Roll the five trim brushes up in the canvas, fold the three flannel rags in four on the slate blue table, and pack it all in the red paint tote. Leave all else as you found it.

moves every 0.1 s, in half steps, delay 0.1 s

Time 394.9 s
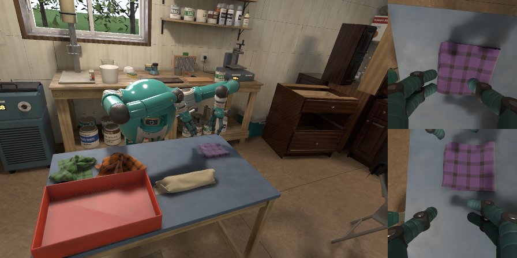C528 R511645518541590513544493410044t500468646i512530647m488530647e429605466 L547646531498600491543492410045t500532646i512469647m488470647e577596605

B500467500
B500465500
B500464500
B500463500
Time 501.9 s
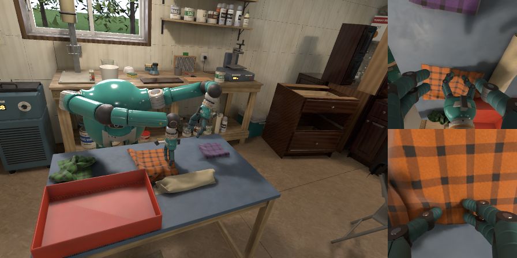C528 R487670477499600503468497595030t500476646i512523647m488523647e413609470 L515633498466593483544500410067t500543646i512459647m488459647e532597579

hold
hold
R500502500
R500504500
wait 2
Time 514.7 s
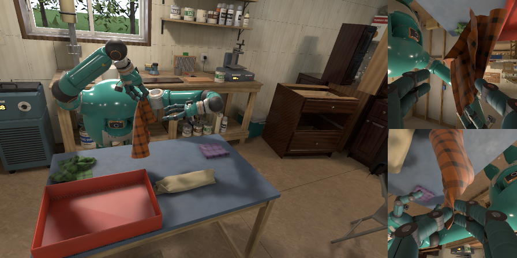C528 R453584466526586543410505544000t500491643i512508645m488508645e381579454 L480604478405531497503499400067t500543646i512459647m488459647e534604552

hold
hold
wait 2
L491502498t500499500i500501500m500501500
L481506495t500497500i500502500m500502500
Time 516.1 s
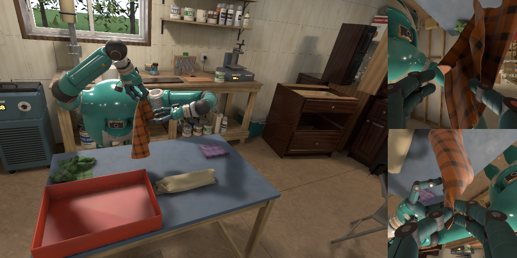C528 R453584466526586543410505544000t500491643i512508645m488508645e381579454 L463609476405531497503500400045t500530645i512469646m488469646e533604549

L489504501
Lm500499500
hold
L500500500
Lt500499500i500501500m500501500
Lt500495499i500504499m500504499
Lt500498500i500503500m500503500
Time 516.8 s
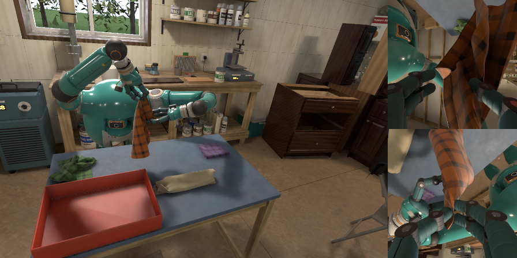C528 R453584466526586543410505544000t500491643i512508645m488508645e381579454 L461610476405531497503500400049t500533646i512467647m488467647e533604549

Lt500494499i500505499m500505499
Lt500498500i500503500m500503500
Lt500495499i500503499m500503499
Lt500498500i500502500m500502500
Lt500496500i500503500m500503500
Lt500489497i500509498m500509498
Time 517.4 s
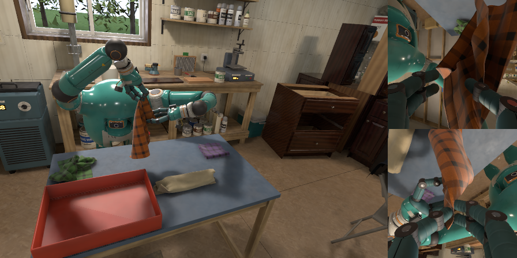C528 R453584466526586543410505544000t500491643i512508645m488508645e381579454 L462610476405531497503500400037t500527645i512473646m488473646e533604549

Lt500498500i500501500m500501500
Lt500493498i500506499m500506499
Lt500502501i500499501m500499501
Lt500496500i500503500m500503500
Lt500503502i500498501m500498501
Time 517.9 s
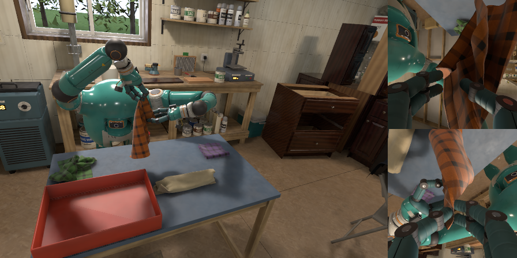C528 R453584466526586543410505544000t500491643i512508645m488508645e381579454 L462610476405531497503500400023t500519644i512479646m488479646e533604549

Lt500494499i500505499m500505499
Lt500502501i500501501m500501501
Lt500497499i500503500m500503500
Lt500501501i500501501m500501501
Lt500496499i500503499m500503499
Lt500489496i500509497m500509497
Lt500500501i500501500m500501500
Lt500496499i500504499m500505499
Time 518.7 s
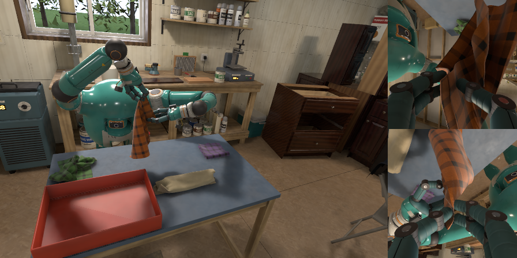C528 R453584466526586543410505544000t500491643i512508645m488508645e381579454 L462610476405531497503500400009t500512642i512486645m488486645e533604549

Lt500504502i500498501m500498501
Lt500495498i500504499m500504499
Lt500501502i500499502m500500502
Lt500498500i500501500m500501500
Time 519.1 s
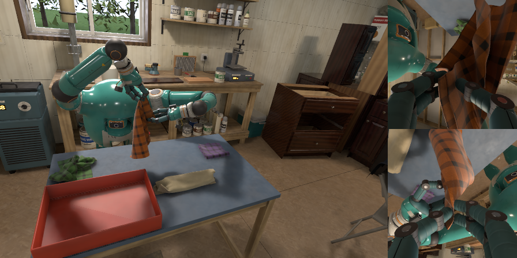C528 R453584466526586543410505544000t500491643i512508645m488508645e381579454 L462610476405531497503500400008t500512643i512487645m488487645e533604549

Lt500490496i500508497m500508497
Lt500481491i500515494m500515494
hold
Lt500487494i500511496m500511496
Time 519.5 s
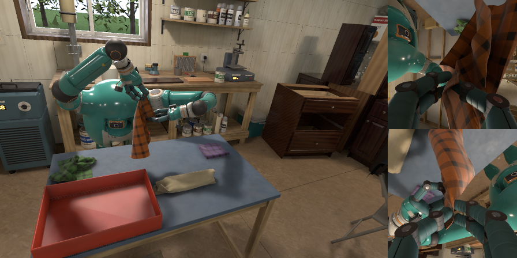C528 R453584466526586543410505544000t500491643i512508645m488508645e381579454 L462610476405531497503500400000t500505641i512492644m488492644e533604549

Lt500487493m500512495
Lt500486493i500512495
hold
hold
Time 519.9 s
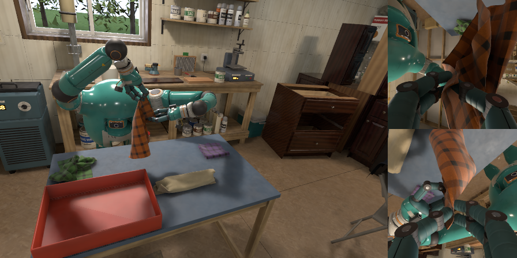C528 R453584466526586543410505544000t500491643i512508645m488508645e381579454 L462610476405531497503500400000t500505642i512492644m488492644e533604549

Li500513495m500513495
Lt500485492
hold
Li500513494m500513494
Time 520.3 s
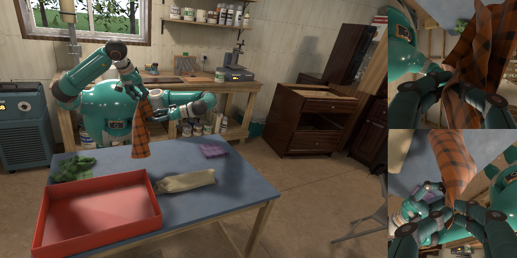C528 R453584466526586543410505544000t500491643i512508645m488508645e381579454 L462610476405531497503500400000t500505642i512492645m488492645e533604549

Lt500484491m500514494
hold
hold
Li500514494
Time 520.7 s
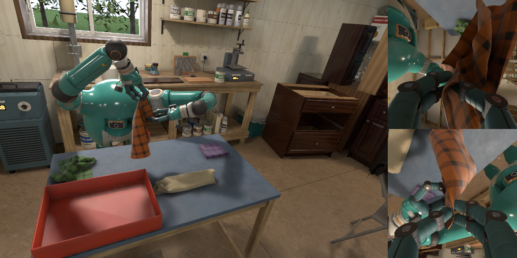C528 R453584466526586543410505544000t500491643i512508645m488508645e381579454 L462610476405531497503500400000t500505642i512492645m488493645e533604549

hold
hold
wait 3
Le501510496
Le503528492
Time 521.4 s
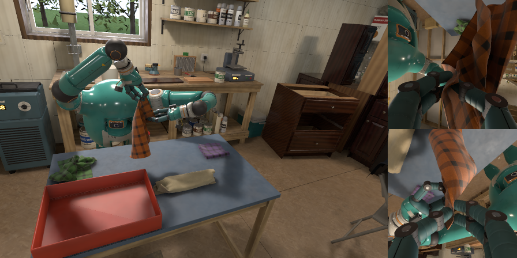C528 R453584466526586543410505544000t500491643i512508645m488508645e381579454 L462610476405531497503500400000t500505643i512493645m488493645e533604549

Le503534490
Le503536490
Re499494502 L500500500500500503500e501540488
Le500542487
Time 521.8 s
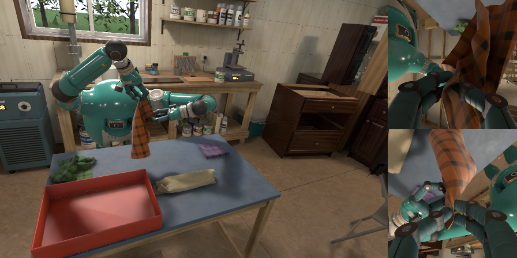C528 R453584466526586543410505544000t500491643i512508645m488508645e381580454 L461610476405532497503500400000t500505643i512493645m488493645e534611548

L503500500e498542486
Le497544485
Le495544483
Le494544482
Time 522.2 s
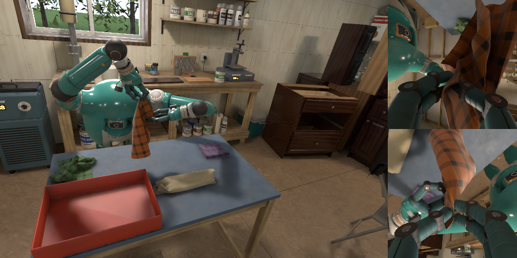C528 R453584466526586543410505544000t500491643i512508645m488508645e380579454 L462610476405531497503500400000t500505643i512493645m488493645e534620545

Le491550480
Le487550477
L503500500e484550475
R503500505501502498500 L506498505501498496500e491528488
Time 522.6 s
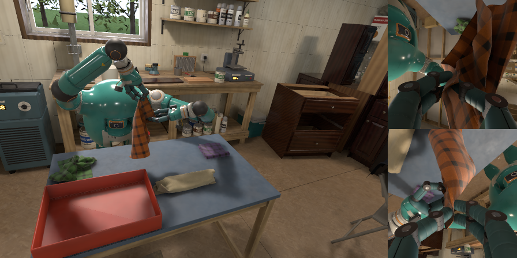C528 R453584466526586543410505544000t500491643i512508645m488508645e380579454 L461610476405531497503499400000t500505643i512493645m488493645e531633539

R507500513501504496500 L513496513502494491500
R511502521502508494500 L523492526500492484500
R516502528503512492500 L531488535501492480500
R518502532503512492500 L534488537501492476500
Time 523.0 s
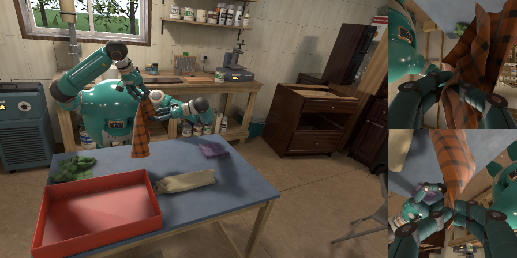C528 R455584469531585543413507548000t500491643i512508645m488508645e379580452 L465609480408539493507499400000t500505643i512493645m488493645e533629544

R518502532503512490500 L536488539501490476500
R518504532503512490500 L536486539501490476500
R519504530505512491500 L534486537501490476500
R519504530505512491500 L534486537501490476500
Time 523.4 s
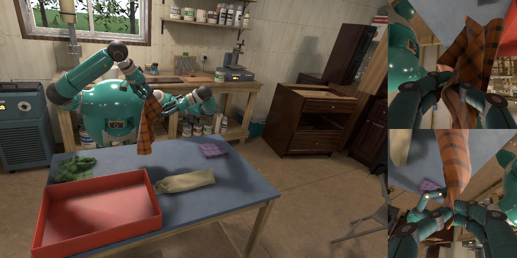C528 R458584476539582542417512555000t500491643i512508645m488508645e377582451 L472607487416553488514499401000t500505643i512493645m488493645e535622552

R518506532505512491500 L534488537501490476500
R518506532503512490500e489502494 L534486537501490476500
R518506532503512490500e488500496 L534486537501490476500
R518506532503512492500 L533486536501490476500
